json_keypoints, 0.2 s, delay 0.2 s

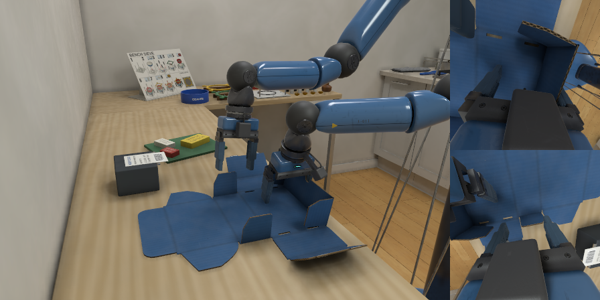R 655 -92 86, 13 15 -98, 99 4 14, 75. L 543 -28 17, 2 -26 -96, -100 -3 -1, 94. Base. Camera 909 673 432, -27 -90 -35, -96 29 -1
{"right": {"points": [639.1, -109.7, 203.7, 607.7, -94.1, 79.5, 701.9, -90.5, 92.6]}, "left": {"points": [540.4, 3.4, 133.1, 485.8, -30.3, 16.8, 599.5, -26.4, 17.9]}, "base": [0.0, 0.0, 0.000]}

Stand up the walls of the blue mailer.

{"right": {"points": [655.1, -109.1, 174.1, 627.8, -94.0, 48.8, 721.5, -90.2, 65.0]}, "left": {"points": [544.3, 2.9, 123.9, 485.9, -30.4, 9.3, 599.8, -26.5, 6.9]}}
